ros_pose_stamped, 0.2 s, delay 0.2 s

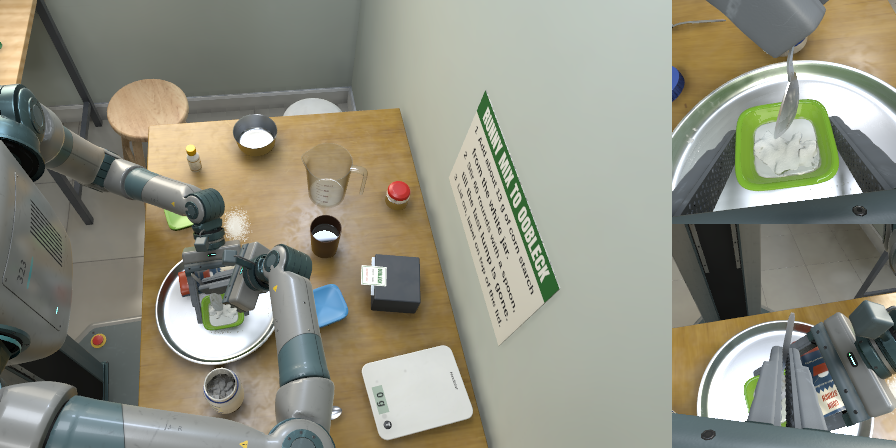R 349 33 172, -63 28 -72, 41 91 0, 5. L 363 23 30, 1 -73 -69, -100 -1 0, 95. Base. Camera 470 -450 1237, 14 48 -87, 98 -19 6
right_pose: {position: {x: 0.3491, y: 0.0335, z: 0.1725}, orientation: {x: -0.195, y: -0.907, z: -0.076, w: 0.366}}
right_gripper: {position: 0.0051}
left_pose: {position: {x: 0.3627, y: 0.0230, z: 0.0302}, orientation: {x: 0.653, y: -0.645, z: 0.282, w: 0.279}}
left_gripper: {position: 0.0953}
base: {forward: 0.0000, left: 0.0000, turn_left: 0.000}

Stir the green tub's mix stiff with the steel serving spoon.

right_pose: {position: {x: 0.3450, y: 0.0273, z: 0.1303}, orientation: {x: -0.195, y: -0.907, z: -0.077, w: 0.364}}
right_gripper: {position: 0.0000}
left_pose: {position: {x: 0.3625, y: 0.0229, z: 0.0295}, orientation: {x: 0.654, y: -0.645, z: 0.280, w: 0.279}}
left_gripper: {position: 0.0918}
